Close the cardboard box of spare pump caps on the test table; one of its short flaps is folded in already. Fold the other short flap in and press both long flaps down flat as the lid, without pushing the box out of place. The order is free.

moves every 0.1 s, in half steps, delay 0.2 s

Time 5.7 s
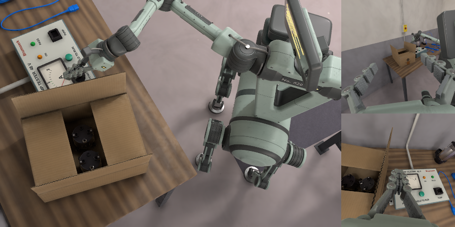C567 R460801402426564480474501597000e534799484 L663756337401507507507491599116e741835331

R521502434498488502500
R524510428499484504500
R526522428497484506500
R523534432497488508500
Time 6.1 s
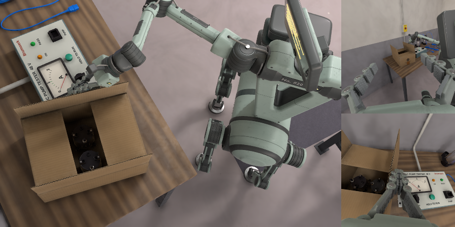C567 R465802388426562474467500595000e529799477 L663756337401507507507491599116e741835331

R520548441497490508500
R519556449497490506500
R515562462497492505500
R510564470
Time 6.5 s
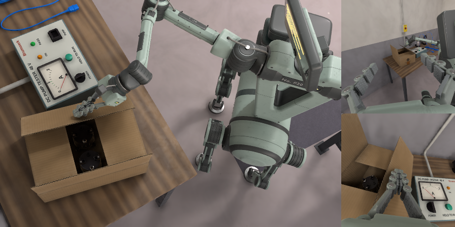C567 R470811373425557467459500591000e527798475 L663756337401507507507491599116e741835331

R506554483498498502500e497504496
R503540492
R502520498
hold
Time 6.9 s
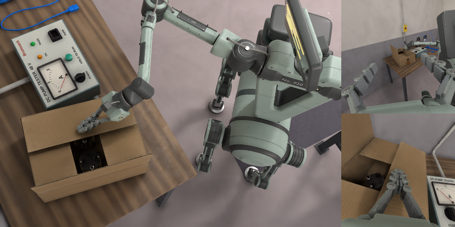C567 R471823368424555464457500590000e527798474 L663756337401507507507491599116e741835331

hold
R506476485502498498500
R512444470501498496500
R514420456501498496500
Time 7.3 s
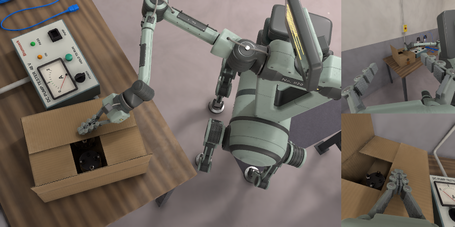C567 R472824367424554464457500590000e526798473 L663756337401507507507491599116e741835331

R519412445
R521416436502496498500
R522420430502496498500
R524426424502496498500
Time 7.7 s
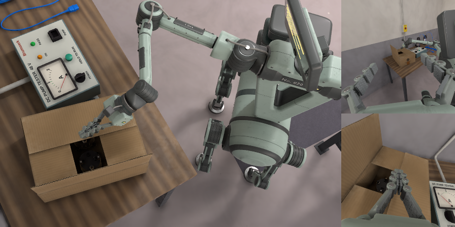C567 R475806356426557463455500589000e520799457 L663756337401507507507491599116e741835331

R527434417502496498500
R530446413
R531458407500498500500e501480391
R533478402502496498500e507480404
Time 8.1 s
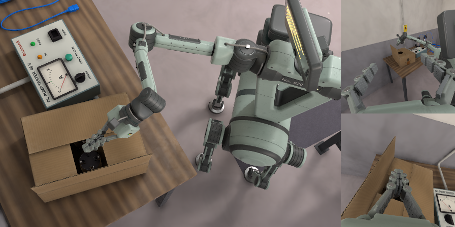C567 R481791339429559461452500588000e516797432 L663756337401507507507491599116e741835331

R531498405502496498500
R525528420500496500500
R518552443500496500500
R507562477
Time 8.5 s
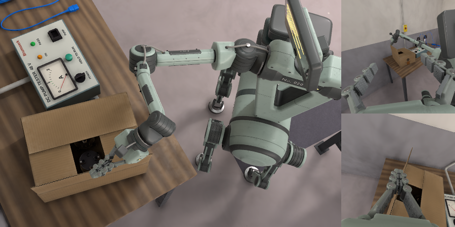C567 R488788318432562461450500587000e518794413 L663756337401507507507491599116e741835331

R497558506
R487540536498498498500
R482520557
R479504564500502500500
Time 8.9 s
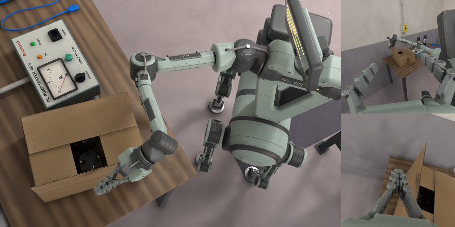C567 R489800315432562460449499586000e517798417 L663756337401507507507491599116e741835331

R478502562502506500500
R477504566500508500500
R476508574498508502500
R476520576497508505500
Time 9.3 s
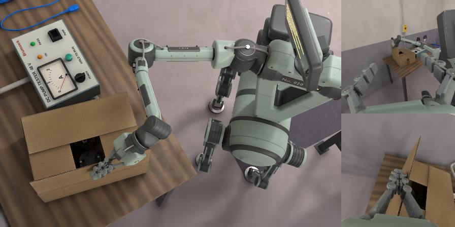C567 R484801328431561461451500587000e516799431 L663756337401507507507491599116e741835331

R478534570497506506500
R478548562499504506500
R481556553499502504500
R486562542499500504500
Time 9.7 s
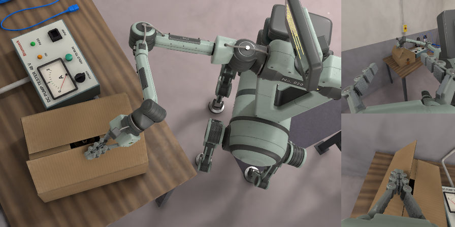C567 R479807345427557463455500589000e518799450 L663756337401507507507491599116e741835331

R490566532498500502500e513498549
R493556519e508504529
R497540510
R499522504
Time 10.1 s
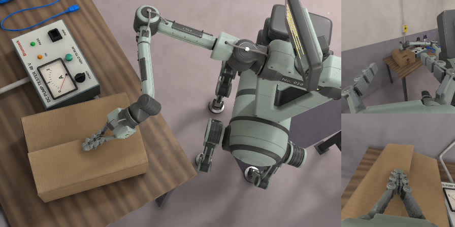C567 R476821353425555463456500590000e521798461 L663756337401507507507491599116e741835331

R500508500
hold
hold
R502474502502500500500
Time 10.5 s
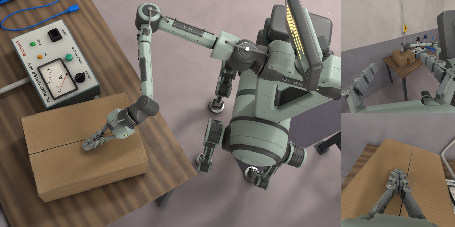C567 R476824354425554462456501590000e521798462 L663756337401507507507491599116e741835331

R505442503502498500540
R517418508500496500540
R529414516500494500540
R540418523500492500540
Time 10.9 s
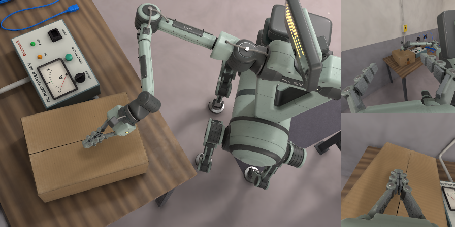C567 R478813355426555462454500589000e521798461 L663756337401507507507491599116e741835331

R546426528500492500540
R549438530500494500540
R542452528502496500540
R525474517502498500540
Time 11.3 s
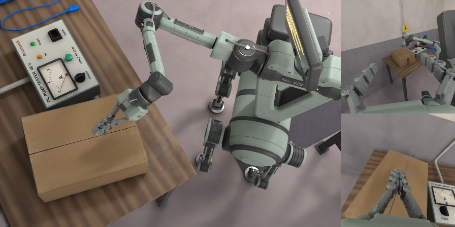C567 R488797361428555457449500586005e522798464 L663756337401507507507491599116e741835331

R509492505500498500540
R500500500500500498540
R498500500500500500540
R500500498500500500540
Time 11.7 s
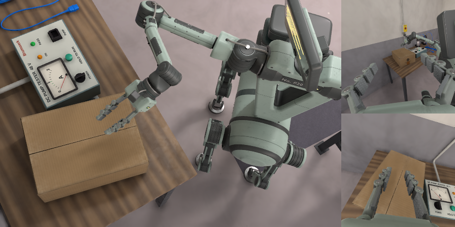C567 R491794363429555457448500585041e522798465 L663756337401507507507491599116e741835331

R500500500500500500540
R500500500500500500540
R500500500500500500540
R500500500500500500528
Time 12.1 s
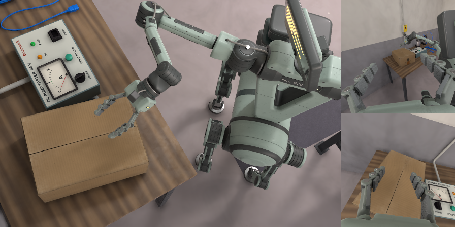C567 R491794363429555456448500585088e522798465 L663756337401507507507491599116e741835331

hold
hold
hold
hold
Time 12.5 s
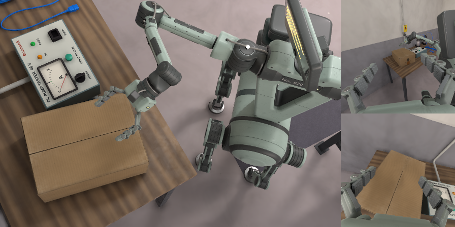C567 R491794363429555456448500585116e522798465 L663756337401507507507491599116e741835331

hold
hold
hold
hold
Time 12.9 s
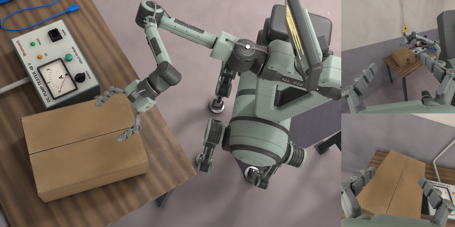C567 R491794363429555456448500585116e522798465 L663756337401507507507491599116e741835331

hold
hold
hold
hold
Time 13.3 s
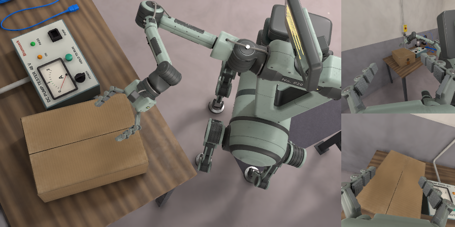C567 R491794363429555456448500585116e522798465 L663756337401507507507491599116e741835331

done
